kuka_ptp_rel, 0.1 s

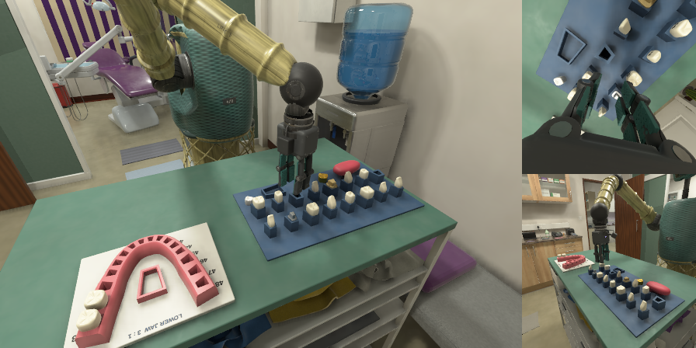R joints 130 13 36 90 -42 -59 115, 807 -52 121, 0 -1 -100, 95 31 0, 36. Torso joints 604. Base. Camera 1250 -351 478, -76 36 -54, 44 90 -2

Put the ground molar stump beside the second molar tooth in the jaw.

PTP_REL {A1 -0.10, A2 -2.21, A3 0.23, A4 -0.70, A5 1.27, A6 0.33, A7 3.57}
SET_torso({t1 1.1})
